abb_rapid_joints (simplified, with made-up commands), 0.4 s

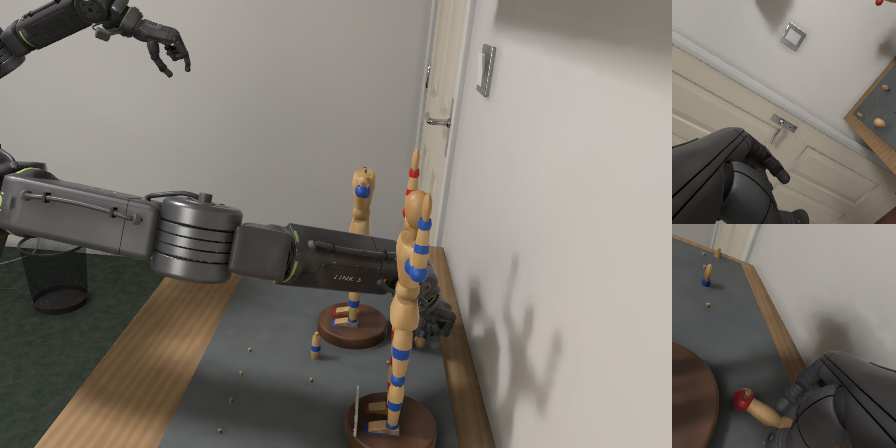R joints 85 58 -106 44 129 -43 -27, 620 -516 23, 0 17 -98, 100 1 0, 8, tips 13 25 104, 13 54 105, 5 37 62, -8 34 55, -18 33 50. L joints 116 56 -82 109 83 -63 17, 542 166 371, 42 1 -91, -72 61 -33, 17, tips 13 -19 104, 12 -60 105, 6 -37 62, -8 -33 55, -18 -33 50. Torso joints 587. Base. Camera -20 -1006 538, 62 69 -38, 76 -65 6
T_ROB_R: MoveAbsJ [85.5,57.8,-106.2,43.6,129.3,-42.9,-27.0], v10, fine, tool0;
T_ROB_R: g_MoveTo 7.8;
T_ROB_R: Set_thumb [12.6,25.3,104.5];
T_ROB_R: Set_index [12.9,54.4,105.4];
T_ROB_R: Set_middle [5.1,36.9,61.9];
T_ROB_R: Set_ring [-8.1,33.9,55.3];
T_ROB_R: Set_little [-17.8,33.1,49.8];
T_ROB_L: MoveAbsJ [116.2,56.0,-81.8,108.9,83.2,-63.2,17.2], v10, fine, tool0;
T_ROB_L: g_MoveTo 16.7;
T_ROB_L: Set_thumb [12.6,-19.1,104.2];
T_ROB_L: Set_index [12.2,-60.0,105.4];
T_ROB_L: Set_middle [5.6,-36.8,62.4];
T_ROB_L: Set_ring [-8.2,-33.4,55.0];
T_ROB_L: Set_little [-18.0,-32.7,49.5];
Set_torso [586.7];
Set_base [0.0,0.0,0.0];

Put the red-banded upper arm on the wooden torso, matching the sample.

T_ROB_R: MoveAbsJ [85.2,57.7,-106.0,43.5,129.4,-42.7,-27.2], v10, fine, tool0;
T_ROB_R: g_MoveTo 0.4;
T_ROB_R: Set_thumb [12.6,30.8,104.5];
T_ROB_R: Set_index [14.0,46.6,105.5];
T_ROB_R: Set_middle [5.0,36.9,62.0];
T_ROB_R: Set_ring [-8.1,33.9,55.4];
T_ROB_R: Set_little [-17.6,33.1,49.9];
T_ROB_L: g_MoveTo 17.0;
T_ROB_L: Set_thumb [12.8,-19.7,104.2];
T_ROB_L: Set_index [12.2,-59.8,105.4];
T_ROB_L: Set_middle [5.5,-36.8,62.5];
T_ROB_L: Set_little [-17.8,-32.6,49.2];
Set_base [-0.1,-0.3,0.0];
